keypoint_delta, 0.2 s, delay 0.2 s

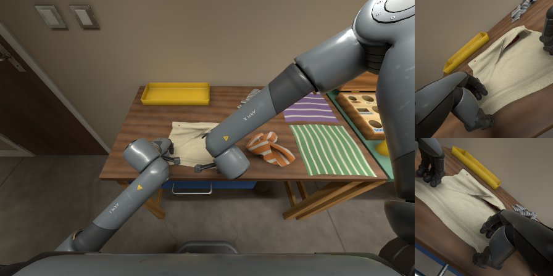R 44 550 308, 0 100 1, -1 -1 100, 45, tips 16 14 123, 26 76 125, 6 75 124, -15 76 121. L -157 551 330, 1 100 0, 0 0 -100, 44, tips 16 -16 123, 26 -77 125, 6 -76 124, -15 -75 121. Base. Head 0 52. Camera 1417, 0 79 62, 100 0 0

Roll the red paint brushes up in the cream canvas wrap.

R500503505501500514501500487t500505500i499491500m500492500r500492500 L499505506499500520500500478t501495500i500508500m500507500r500507500 B500500500 E501500
